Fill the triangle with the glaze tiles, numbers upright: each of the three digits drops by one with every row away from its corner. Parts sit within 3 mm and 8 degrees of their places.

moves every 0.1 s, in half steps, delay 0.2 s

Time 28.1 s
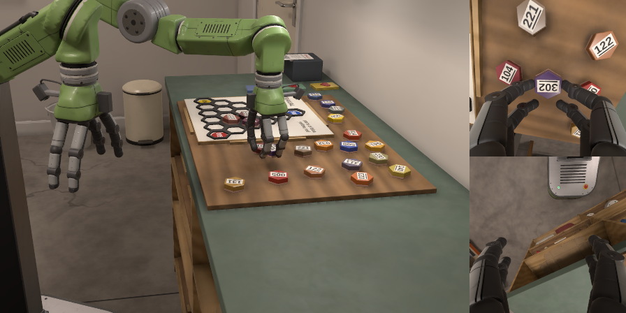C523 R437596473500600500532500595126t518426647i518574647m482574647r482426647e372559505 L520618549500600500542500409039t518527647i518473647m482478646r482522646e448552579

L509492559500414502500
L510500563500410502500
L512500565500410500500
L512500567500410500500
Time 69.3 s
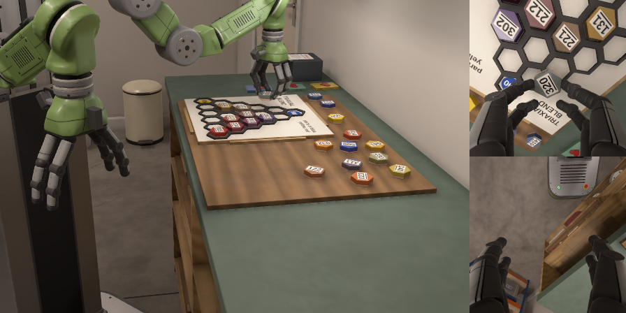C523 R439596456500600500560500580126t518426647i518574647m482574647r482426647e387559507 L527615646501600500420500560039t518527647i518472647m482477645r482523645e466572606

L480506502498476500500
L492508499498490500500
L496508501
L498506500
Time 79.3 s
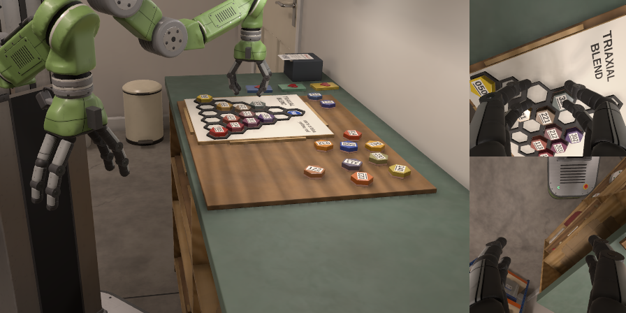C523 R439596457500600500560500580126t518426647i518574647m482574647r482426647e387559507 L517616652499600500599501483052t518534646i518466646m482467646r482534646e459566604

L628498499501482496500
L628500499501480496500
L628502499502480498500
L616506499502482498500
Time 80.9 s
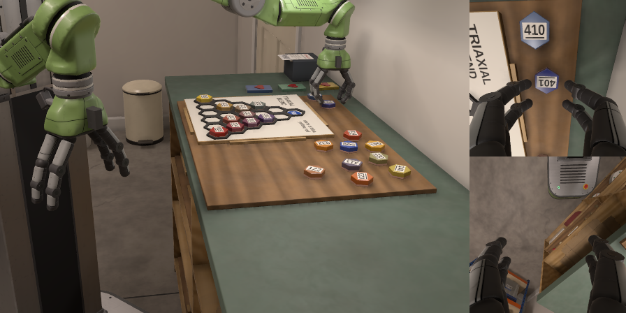C523 R439596456500600500560500580126t518426647i518574647m482574647r482426647e387559507 L574622651500600500599500512052t518534646i518466646m482467646r482534646e505544620

Lt500495500i500504500m500505500r500496500
Li500504500
L498486498t500496500i500504500m500504500r500496500
L498474498t500498499i500504499m500503499
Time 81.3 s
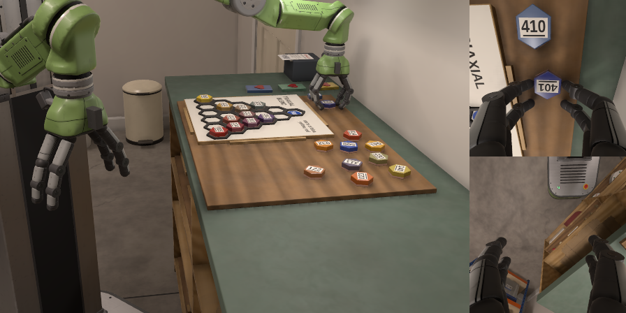C523 R439596457500600500560500580126t518426647i518574647m482574647r482426647e387559507 L574625651500600499599500512042t518529646i518471646m482471646r482530646e506543620

L493462495500494500500t500497499i500505499m500503499r500497499
L486456488500484500500t500496499i500507499m500504499r500496499
L471460475500462500500i500506499
L456468461500440500500
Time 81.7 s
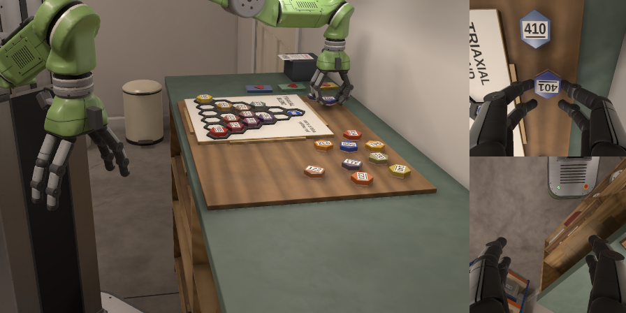C523 R439596457500600500560500580126t518426647i518574647m482574647r482426647e387559507 L574621651500600500599500514039t518527646i518472646m482476646r482526646e504545619

L443482454500424500500
L438492450500414502500
L434500449498410502500
L434500451498408502500
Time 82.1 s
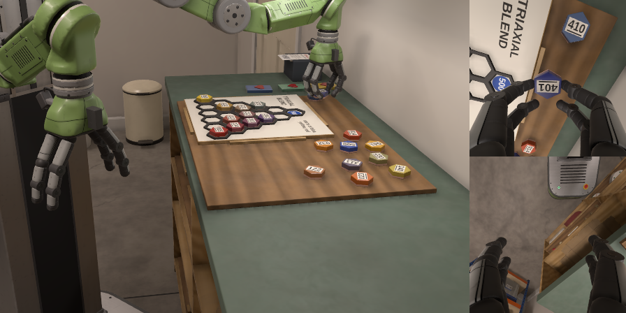C523 R439596457500600500560500580126t518426647i518574647m482574647r482426647e387559507 L568615645501600500590499544039t518527646i518472647m482478645r482523645e494555613

L431502454498408502500
L431502454500410502500
L433504457500418502500
L443504464498430500500
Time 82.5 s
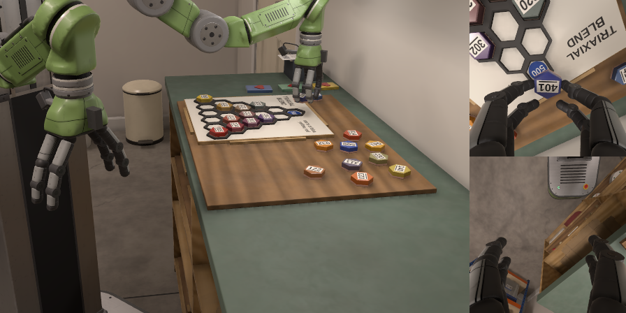C523 R439596456500600500560500580126t518426647i518574647m482574647r482426647e387559507 L552614633501600500537500593039t518527647i518472647m482478645r482523645e481565606

L459508475498450500500
L475508488498472502500
L489510496
L496510499
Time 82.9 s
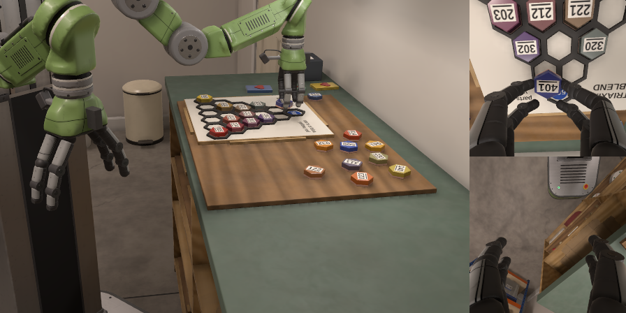C523 R439596456500600500560500580126t518426647i518574647m482574647r482426647e387559507 L541615626501600500487500599039t518527647i518472647m482478645r482523645e470571600

L498508500
hold
L498500500
hold
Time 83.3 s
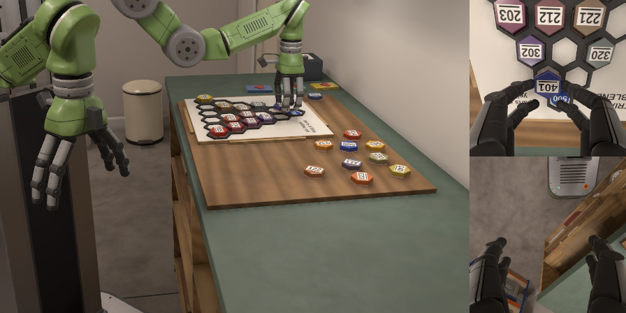C523 R439596456500600500560500580126t518426647i518574647m482574647r482426647e387559507 L540618625500600500482500598039t518527647i518472647m482478645r482523645e469572600

hold
hold
L496510499
L496520499500498500500t500497499i500504499
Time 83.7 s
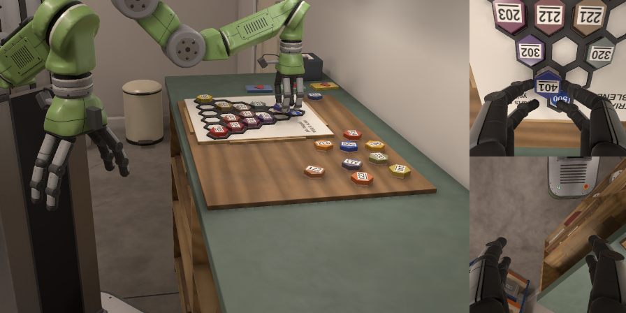C523 R439596456500600500560500580126t518426647i518574647m482574647r482426647e387559507 L540618625500600500483500598039t518527647i518472647m482478645r482523645e469572600

L496520499t500499500i500501500
L496510501t500501500i500499500m500499500r500501500
L496504499t500501500i500499500m500498500r500502500
Lt500502500i500498500m500497500r500503500
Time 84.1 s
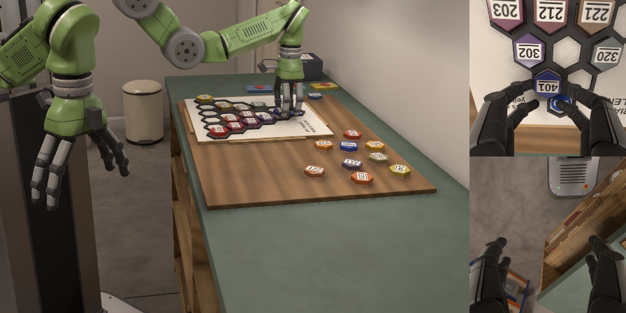C523 R439596456500600500560500580126t518426647i518574647m482574647r482426647e387559507 L539622625500600500482500598040t518527647i518472647m482478645r482523645e468573600

Lt500503500i500497500m500497500r500503500
L498498500t500503500i500497500m500497500r500503500
Li500498500m500494501r500505501
L498496500m500494501r500505501
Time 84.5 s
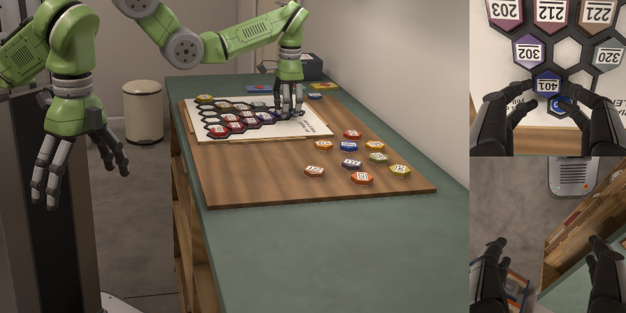C523 R439596456500600500560500580126t518426647i518574647m482574647r482426647e387559507 L539622625500600500482500598043t518529647i518470647m482476645r482525645e468573600

L498488500t500503500i500497500m500492501r500507501
L498476498
L503468493502498498500i500498500
L514466485501494496500
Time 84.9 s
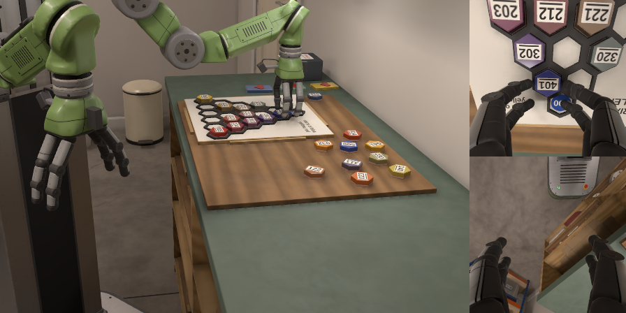C523 R439596456500600500560500580126t518426647i518574647m482574647r482426647e387559507 L539620625500600500482500598049t518533647i518467647m482469646r482531646e468573600

L535476467501486494500
L556488449502476489500
L569496434504470487500
L578496427505468485500
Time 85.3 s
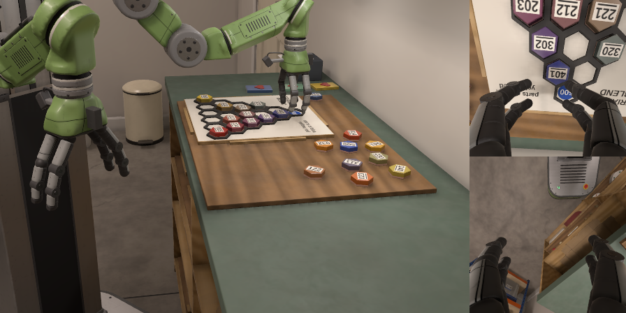C523 R439596456500600500560500580126t518426647i518574647m482574647r482426647e387559507 L545615620503600501475500597052t518534647i518466647m482466646r482534646e470571599

L579496422507466484500
L579496420507464484500
L579496420507464484500
L581496420509466484500
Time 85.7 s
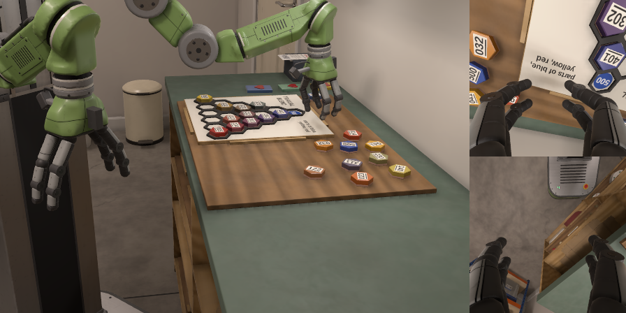C523 R439596456500600500560500580126t518426647i518574647m482574647r482426647e387559507 L562615605512599508452499588052t518534647i518466647m482466646r482534646e478571594

L581498418509466484500
L579502420510466486500
L572506426510470488500
L562510438508474490500
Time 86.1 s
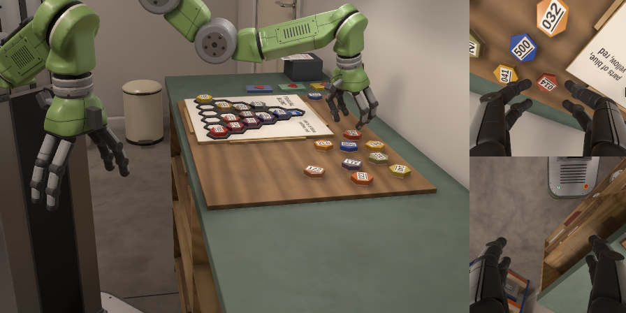C523 R439596456500600500560500580126t518426647i518574647m482574647r482426647e387559507 L579615588518597519431499572052t518534647i518466647m482466646r482534646e490565586

L541514458505482493500
L520514478503490493500
L505512495
L498506500
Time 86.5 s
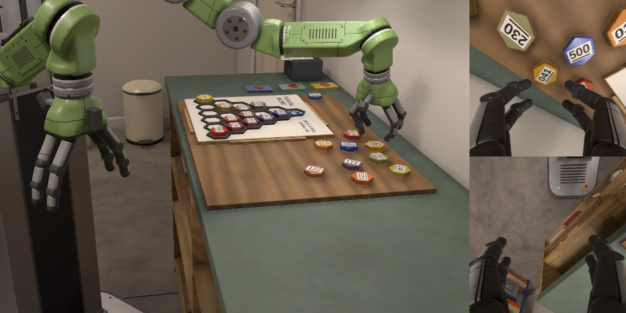C523 R439596456500600500560500580126t518426647i518574647m482574647r482426647e387559507 L591617577519594527420499560052t518534647i518466647m482466646r482534646e503554577

hold
hold
hold
hold
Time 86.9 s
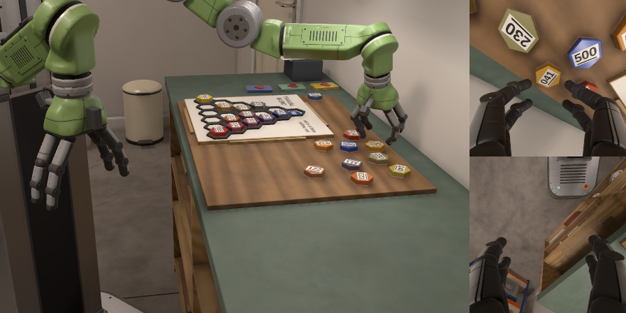C523 R439596457500600500560500580126t518426647i518574647m482574647r482426647e387559507 L592619576520594528419500559052t518534647i518466647m482466646r482534646e504553576

hold
L496496501
hold
hold
hold
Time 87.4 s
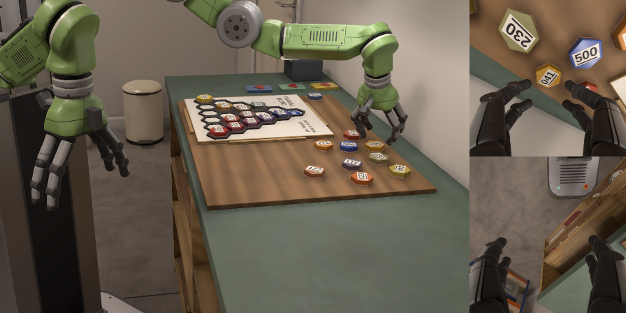C523 R439596456500600500560500580126t518426647i518574647m482574647r482426647e387559507 L592619576520594528419500559052t518534647i518466647m482466646r482534646e504554576

L496510499t500498500i500502500m500502500r500498500
L496522499t500496499i500506499m500506499r500494499
L496522499500502500500t500495500i500505500m500505500r500495500
L496514501t500495500i500505500m500505500r500495500
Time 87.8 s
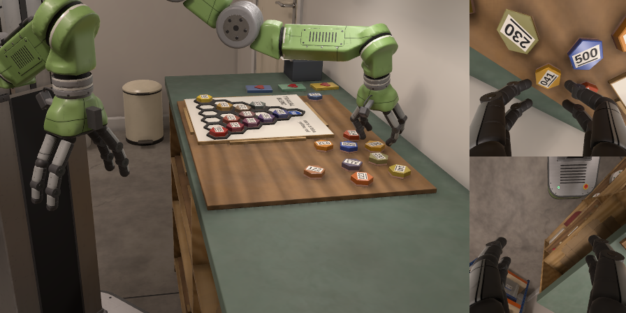C523 R439596456500600500560500580126t518426647i518574647m482574647r482426647e387559507 L591621576520594528419500559050t518533647i518467647m482467646r482533646e504554576

L496506501t500496501i500504501m500504501r500496501
L496498501t500499500i500501500m500501500r500499500
L498486500t500497499i500505499m500504499r500496499
L496474501
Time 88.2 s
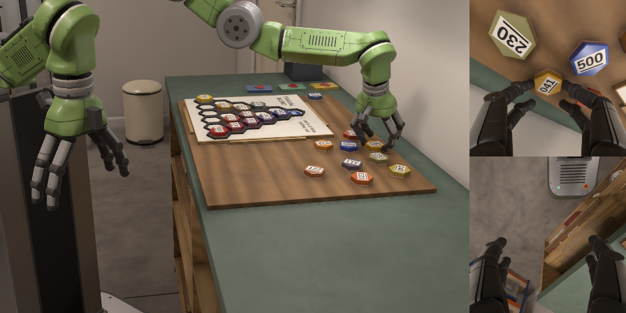C523 R439596456500600500560500580126t518426647i518574647m482574647r482426647e387559507 L591624576521594528420500560041t518528647i518472647m482472646r482528646e504554576

L491462508500496500500t500495499i500506499m500505499r500495499
L481458518500492500500i500506499
L461460542500484500500
L439468566500476500500
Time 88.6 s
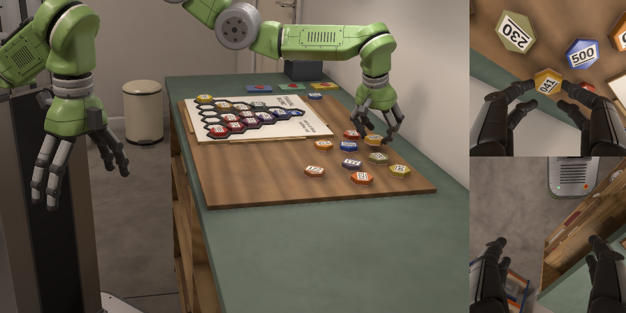C523 R439596456500600500560500580126t518426647i518574647m482574647r482426647e387559507 L591619577520594528419500559039t518528646i518473647m482476646r482524646e503555576

L422482585500470502500
L413492593500466502500
L409498594502464502500
L409500590502462502500
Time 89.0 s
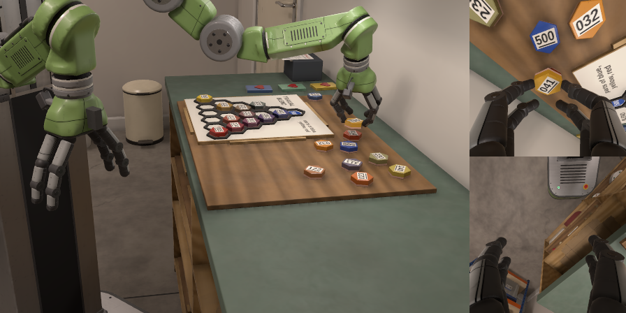C523 R439596456500600500560500580126t518426647i518574647m482574647r482426647e387559507 L577613591515594530410501543039t518527646i518473647m482478645r482522645e493563582

L406500588502462502500
L404500587500462502500
L400500585500462502500
L397500582502462502500
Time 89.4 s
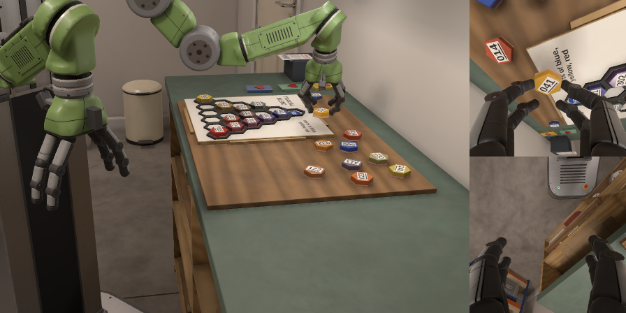C523 R439596456500600500560500580126t518426647i518574647m482574647r482426647e387559507 L560613608508594533402501521039t518527646i518473647m482478645r482522645e480571589

L394500576502462502500
L389500571500460502500
L386500564500460502500
L383500558502460502500
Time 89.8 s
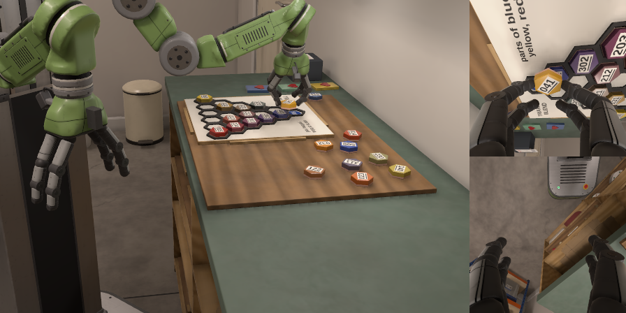C523 R439596456500600500560500580126t518426647i518574647m482574647r482426647e387559507 L536613627498594534400501491039t518527646i518473647m482478645r482522645e466575594

L379500551502462502500
L378500545500462502500
L375502537500462502500
L374504533501462504500
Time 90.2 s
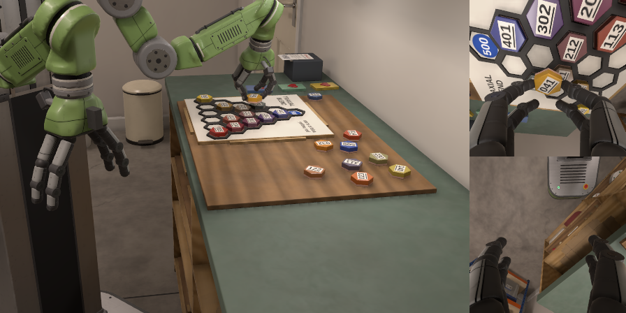C523 R439596456500600500560500580126t518426647i518574647m482574647r482426647e387559507 L511613638489594532407501464039t518527646i518473647m482478645r482522645e452577594

L385506527501466504500
L402506522500470502500
L432506515500480502500
L463508509500488502500
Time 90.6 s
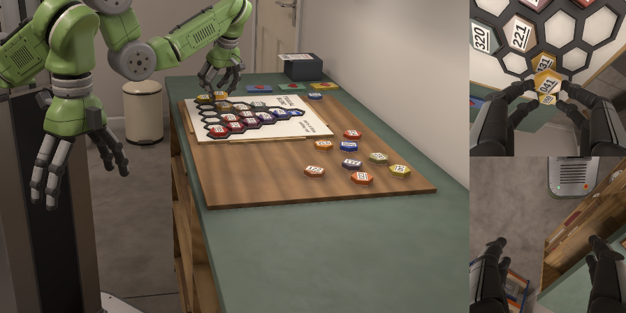C523 R439596456500600500560500580126t518426647i518574647m482574647r482426647e387559507 L489613644481594528417500444039t518527646i518473647m482478645r482522645e439578589

L485510505
L494510503
L498508500
L498506500
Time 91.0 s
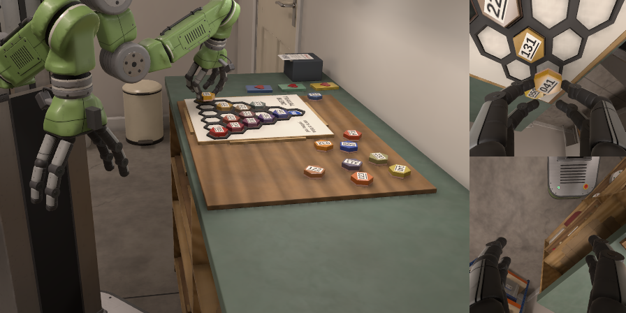C523 R439596456500600500560500580126t518426647i518574647m482574647r482426647e387559507 L480615646478594526424500436039t518527646i518473647m482478645r482522645e435578585

hold
hold
hold
hold
hold
